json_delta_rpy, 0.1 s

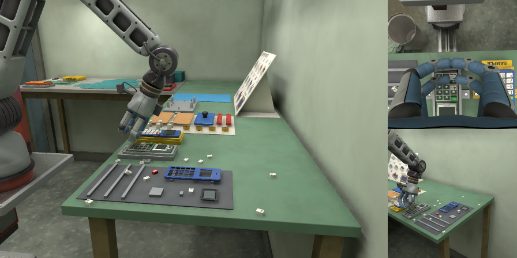R 682 80 868, -46 0 -89, 0 100 0, 0, tips 18 -8 130, 18 5 130, -18 12 131, -18 -12 131. Base. Camera 964 -663 1141, -11 95 -31, 99 12 0

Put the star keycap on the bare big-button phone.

{"arm": {"position": {"x": -0.2, "y": 0.3, "z": -2.7}}}
